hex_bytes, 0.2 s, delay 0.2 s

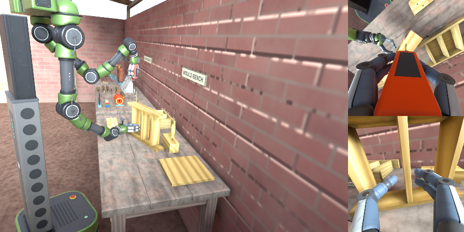R -229 612 1537, 82 0 57, 57 0 -82, 36, tips 0 -27 145, 12 26 146, -12 26 147. L -279 261 1664, -1 100 0, 35 0 94, 35, tips 0 26 144, 12 -26 146, -12 -26 146. Base. Camera 745, 3 31 95, 100 -8 0

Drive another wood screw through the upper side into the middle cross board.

800800800800800800B5C8008008008008008008008008005F773A82B7FF80E846D66800800800800800800800800800800800800
